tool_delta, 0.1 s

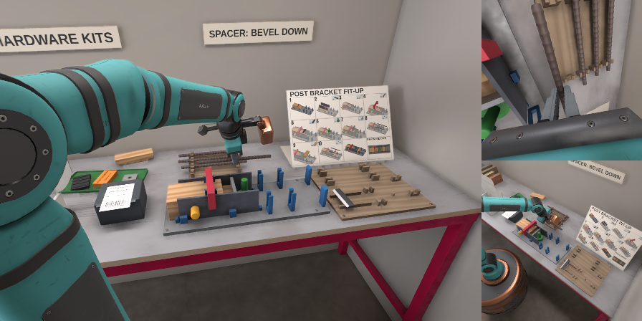R -27 423 774, 7 92 38, -16 -36 92, 12. Camera 510, -1 49 87, 100 2 0

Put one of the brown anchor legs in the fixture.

R439466480501499500488
